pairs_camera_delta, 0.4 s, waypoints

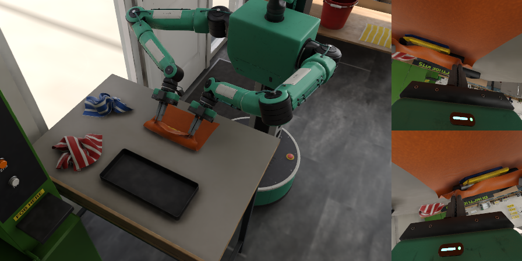R -162 -55 1504, -32 95 -3, 86 28 -43, 2. L -17 6 1447, -47 88 4, 86 47 -22, 2. Base. Camera 1941, 0 -66 -75

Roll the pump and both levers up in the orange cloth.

R: position x=+1 y=-7 z=+9 rotation rx=+0.1 ry=+0.2 rz=-0.2 grip=+1 | L: position x=+9 y=-4 z=+6 grip=-1 | base forward=+0 left=+0 turn_left=+0.0
